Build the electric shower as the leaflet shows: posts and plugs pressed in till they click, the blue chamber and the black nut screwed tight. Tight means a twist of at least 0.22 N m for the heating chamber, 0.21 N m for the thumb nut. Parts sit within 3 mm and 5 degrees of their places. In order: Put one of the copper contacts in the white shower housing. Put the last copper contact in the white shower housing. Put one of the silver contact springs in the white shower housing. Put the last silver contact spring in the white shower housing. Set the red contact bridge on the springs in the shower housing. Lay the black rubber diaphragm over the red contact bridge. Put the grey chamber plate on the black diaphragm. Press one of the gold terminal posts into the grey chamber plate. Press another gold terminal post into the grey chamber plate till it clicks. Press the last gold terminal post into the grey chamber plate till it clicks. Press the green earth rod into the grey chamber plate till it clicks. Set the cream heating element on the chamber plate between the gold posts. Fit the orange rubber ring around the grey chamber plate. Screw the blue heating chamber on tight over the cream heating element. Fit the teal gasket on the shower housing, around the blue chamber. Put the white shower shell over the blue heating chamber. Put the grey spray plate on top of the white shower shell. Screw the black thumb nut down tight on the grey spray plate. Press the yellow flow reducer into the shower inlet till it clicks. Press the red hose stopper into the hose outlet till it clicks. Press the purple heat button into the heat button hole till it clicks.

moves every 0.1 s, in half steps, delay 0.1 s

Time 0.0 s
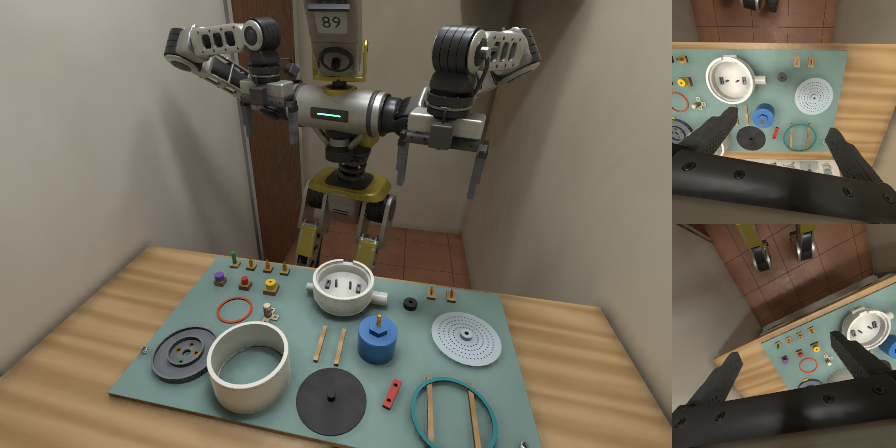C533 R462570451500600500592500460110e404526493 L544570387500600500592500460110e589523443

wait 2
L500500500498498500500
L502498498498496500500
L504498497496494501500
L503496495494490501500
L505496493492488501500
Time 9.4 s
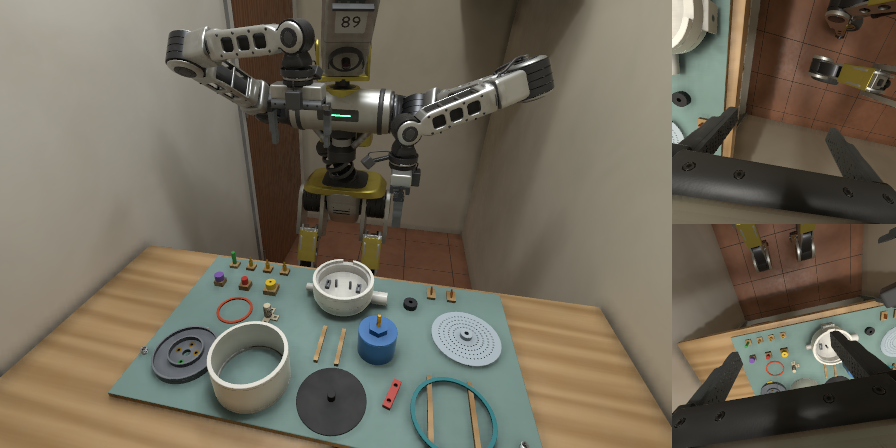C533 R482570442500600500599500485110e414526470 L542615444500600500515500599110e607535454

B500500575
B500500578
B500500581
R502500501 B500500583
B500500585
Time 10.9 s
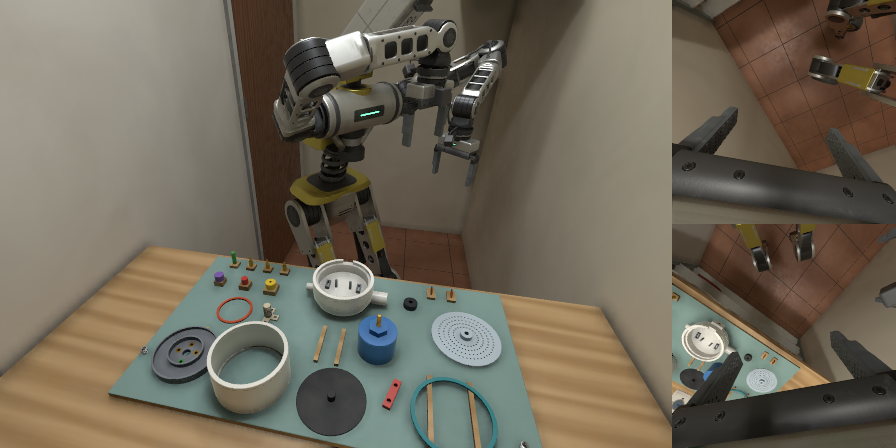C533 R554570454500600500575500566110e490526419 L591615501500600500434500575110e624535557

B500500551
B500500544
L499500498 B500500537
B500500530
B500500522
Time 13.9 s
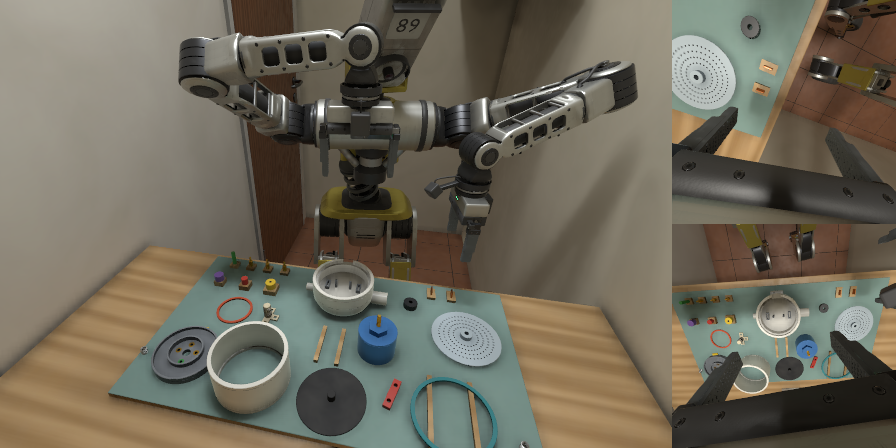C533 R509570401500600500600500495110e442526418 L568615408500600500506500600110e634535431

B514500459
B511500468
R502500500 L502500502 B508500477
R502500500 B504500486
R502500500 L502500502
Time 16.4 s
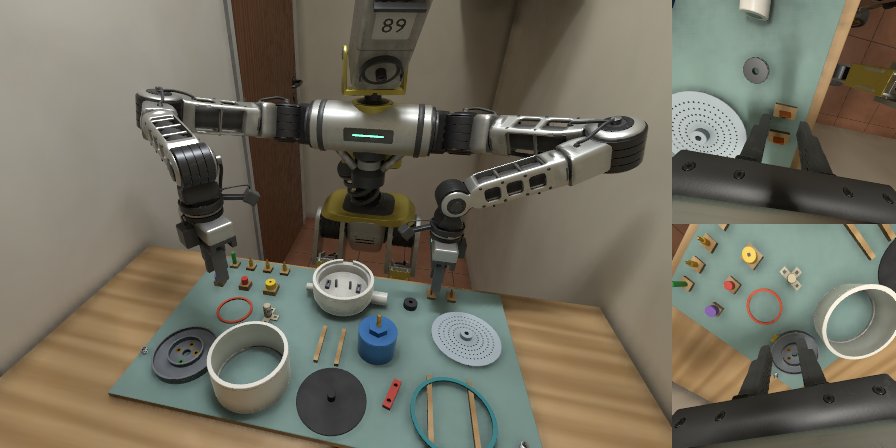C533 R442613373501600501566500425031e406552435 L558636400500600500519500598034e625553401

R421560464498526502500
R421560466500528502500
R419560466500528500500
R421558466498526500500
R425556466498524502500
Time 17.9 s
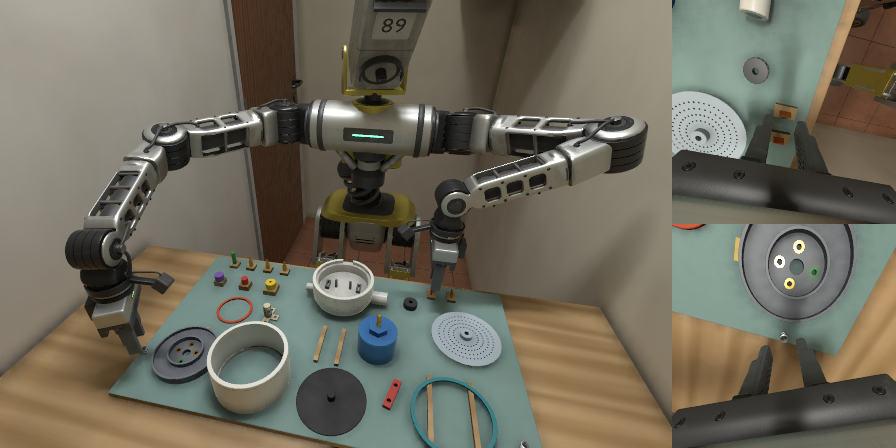C533 R408638358500600500533500405031e410566428 L558636400500600500519500598028e625553401

Re502492498 L502530502e502532496
L500528502e502528496
L500516500
hold
hold
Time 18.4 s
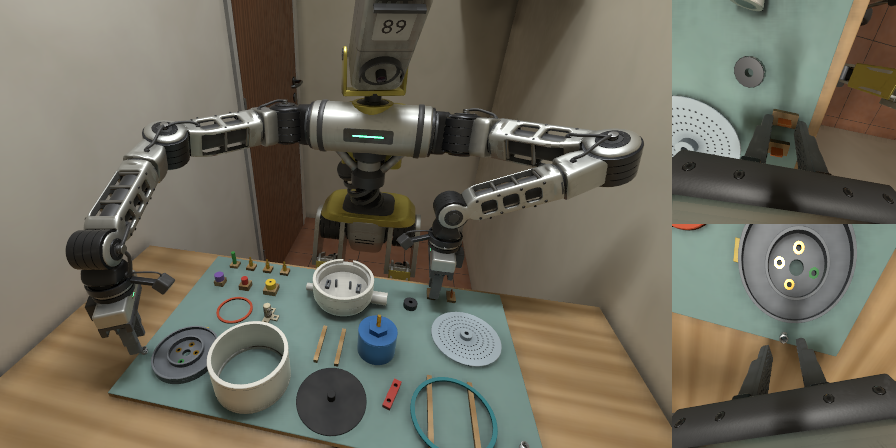C533 R408638358500600500533500405031e410565428 L558642400500600500519500598028e625559400

L500500500500500500472
hold
hold
hold
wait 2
L500484500
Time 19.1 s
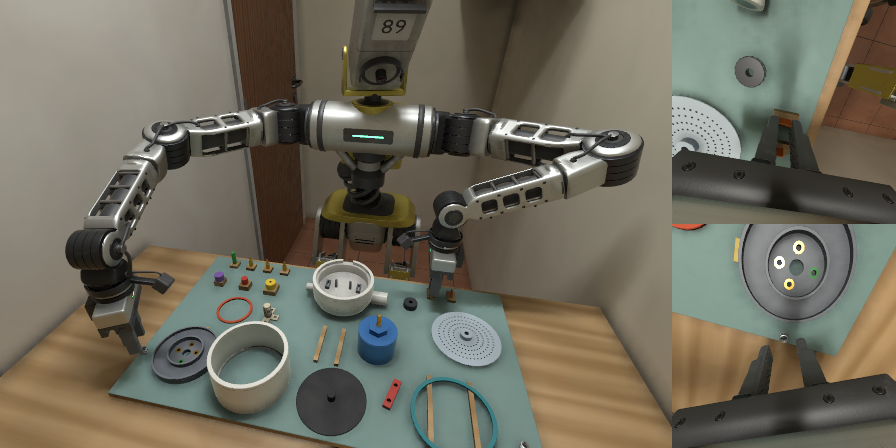C533 R408638358500600500533500405031e410565428 L558642400500600500519500598014e625559400

L496466500
L484446498
L468436495
L448432493
L429436491
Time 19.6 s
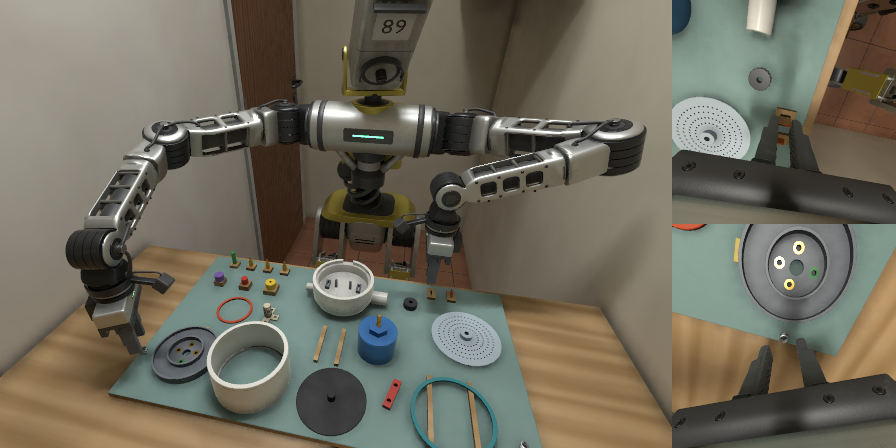C533 R408638358500600500533500405031e410565428 L554630399500600500519500598014e623554399

L413452489e414458457
L405470486
R500500500 L401486486
L401496486
L403504486
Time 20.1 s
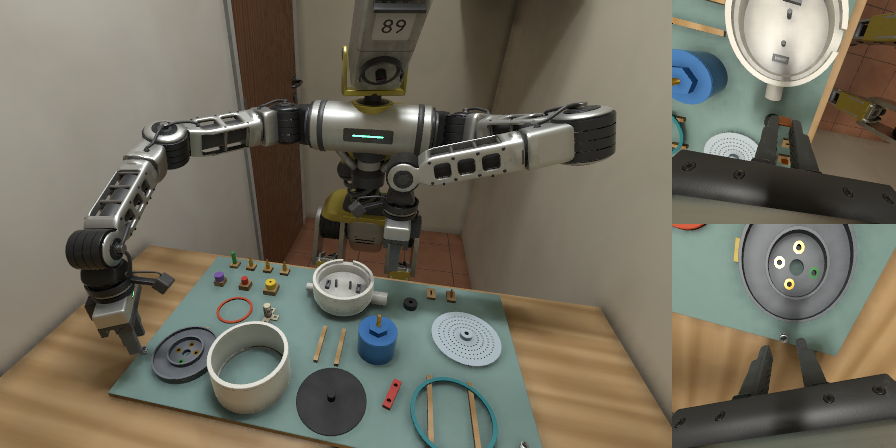C533 R408638358500600500533500405031e410565428 L527621396501600500519500598014e595546387

L413508489
L446526493
L480540496e475516493
L500542498
L502534500
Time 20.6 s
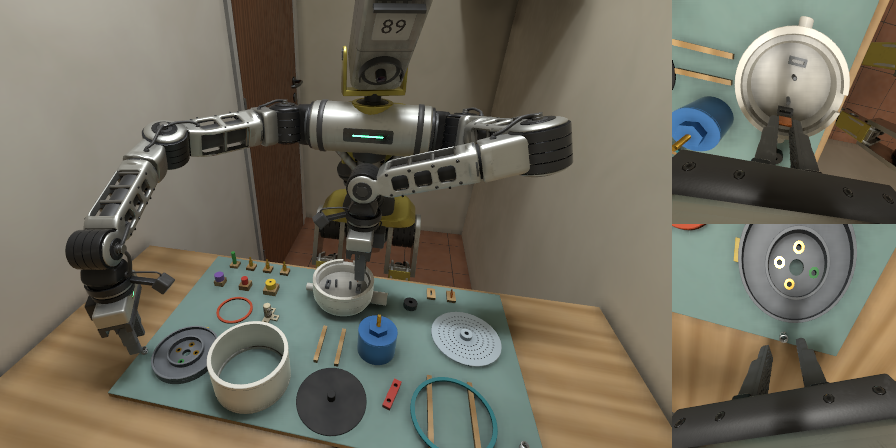C533 R408638358500600500533500405031e410565428 L515628394500600500519500598014e582549384

L500520500
hold
hold
hold
L504504500
L504508502
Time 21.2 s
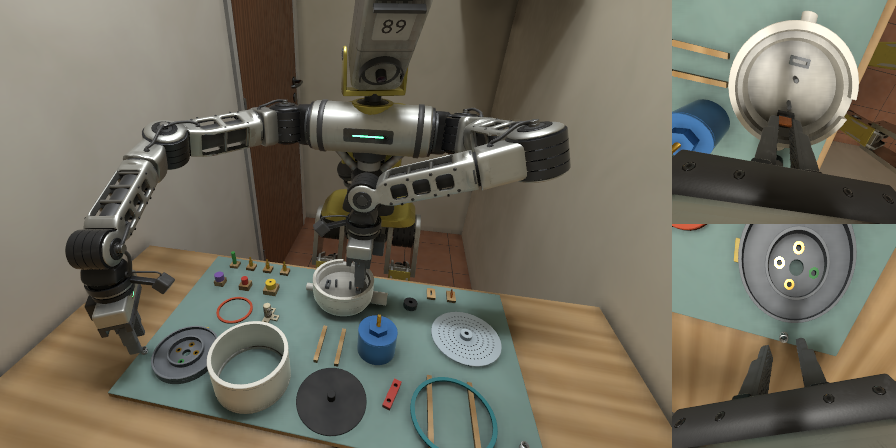C533 R408638358500600500533500405031e410565428 L515630394500600500519500598014e582551384

L504512502
L502512500
L500512500
L500512500
L500508500
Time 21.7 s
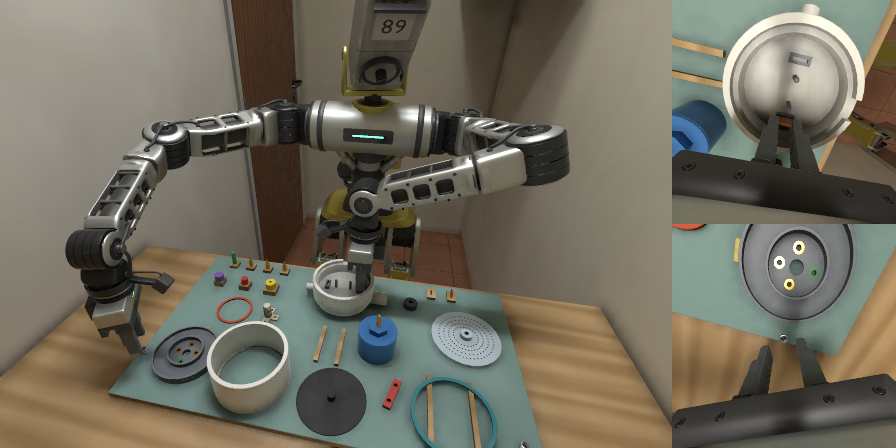C533 R408638358500600500533500405031e410565428 L515633394500600500519500598014e582552383

hold
hold
L500502500500498500510
L500502500500498500509
L500502500500500500500
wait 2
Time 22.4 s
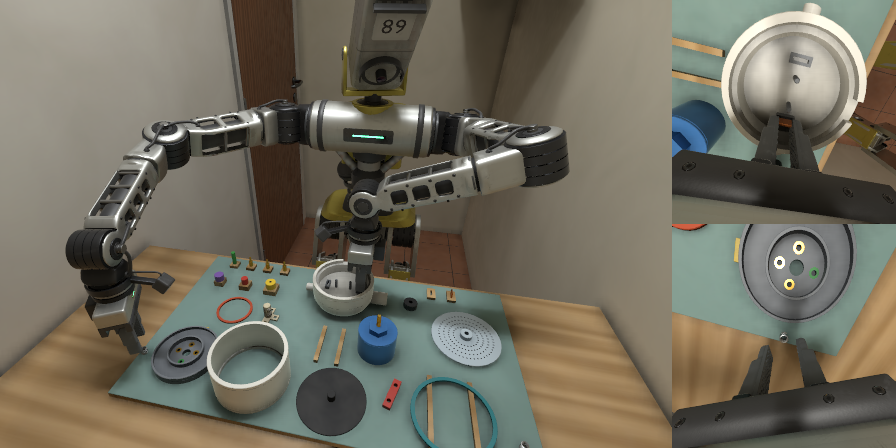C533 R408638358500600500533500405031e410565428 L515634394500600500519500598014e582553383

hold
L500490500
L502474500
L520462500
L548458503
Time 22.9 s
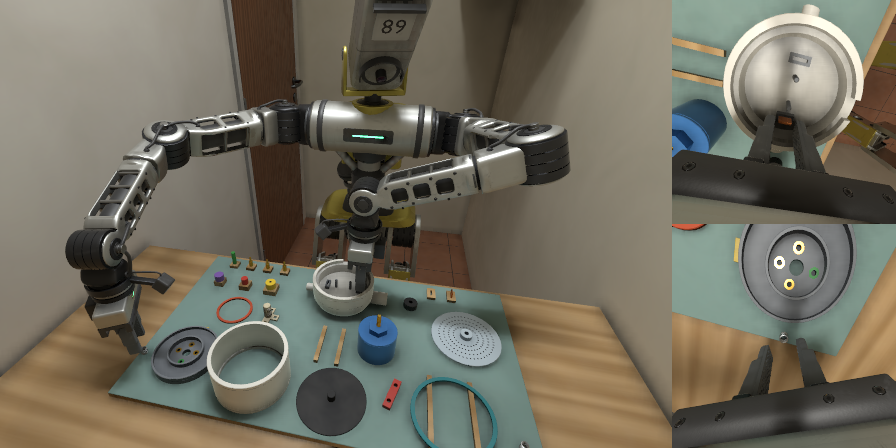C533 R408638358500600500533500405031e410565428 L515631394500600500519500598023e582552383

L576464506
L594478505
L604490506500500500510e609494537
L608498507e610500547
L608508507e607510557
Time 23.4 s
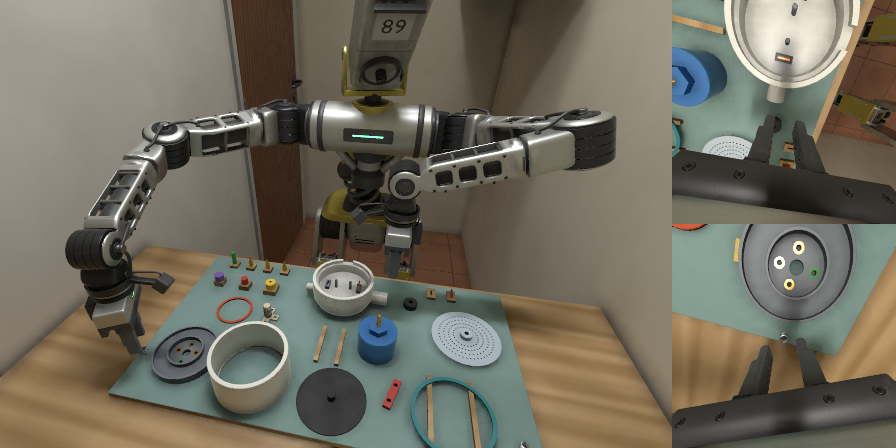C533 R408638358500600500533500405031e410565428 L538624396499600499519501598033e611548392

L604522506
L598534506
L588546505
L570546505
L548534503
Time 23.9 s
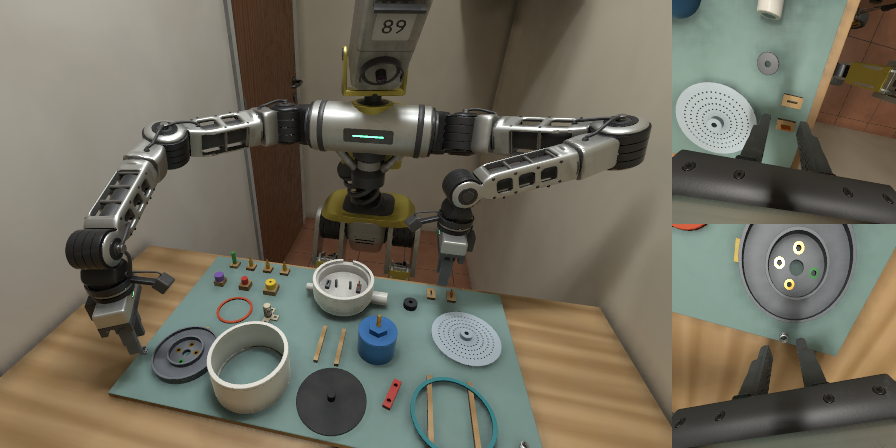C533 R408638358500600500533500405031e410565428 L562631397499600500519501598033e631555407

L528520503
L512508501
hold
hold
L500514500502500498494
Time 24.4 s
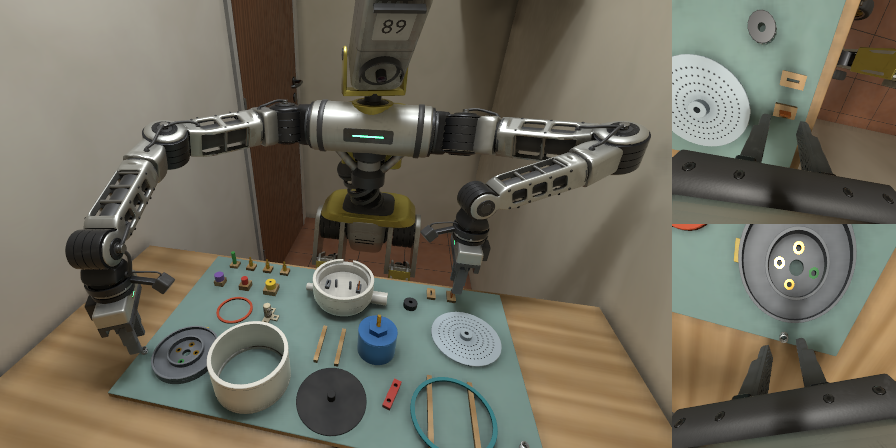C533 R408638358500600500533500405031e410565428 L569636398500600500519500598033e637559413

L502528500
L502532500500500500500
L500526500e502520498
L500516500e498514498
Le500506500
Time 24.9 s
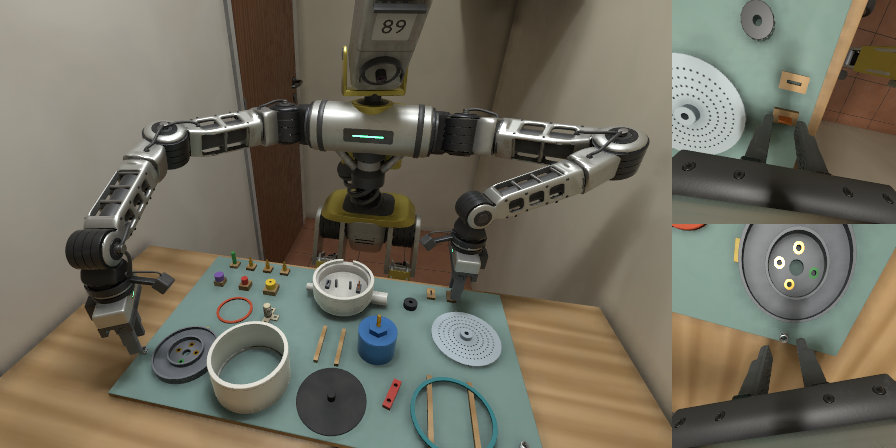C533 R408638358500600500533500405031e410565428 L569641398500600500519500598027e636562411

L500500500
L500500502500500500472
hold
L500500500
hold
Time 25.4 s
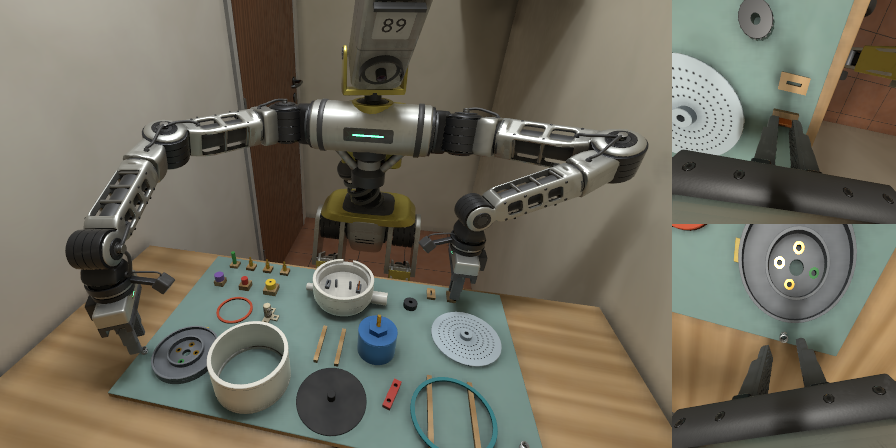C533 R408638358500600500533500405031e410565428 L569642398500600500519500598015e636562411

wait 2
L498482500
L494464499
L478448500
L456440500
L432440499
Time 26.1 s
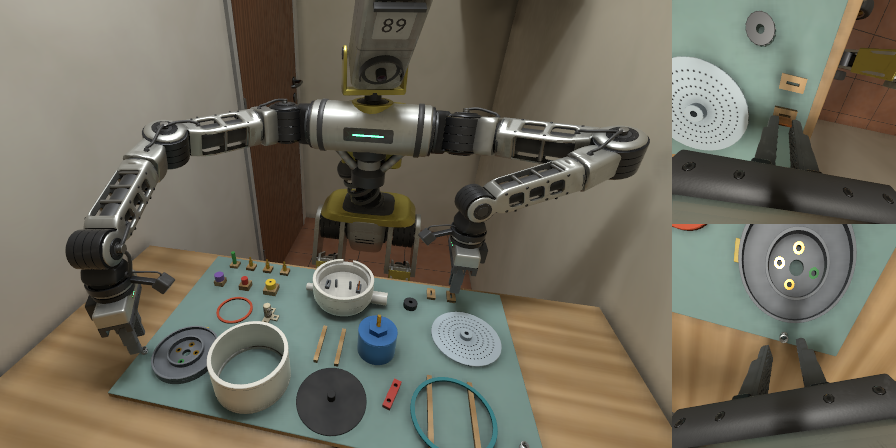C533 R408638358500600500533500405031e410565428 L566634398500600500519500598014e633558408

L416446500e424454434
L405456501e408454433
L400464500e402464438
L398478500e395474445
L396490500
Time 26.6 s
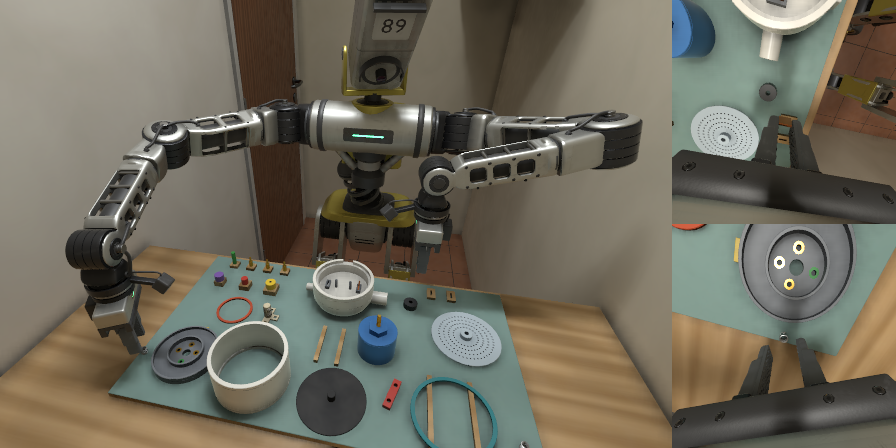C533 R408638358500600500533500405031e410565428 L545622398501600500519500598014e615549394

L394496499
L394498499
L394500499
L396502500
L398502498
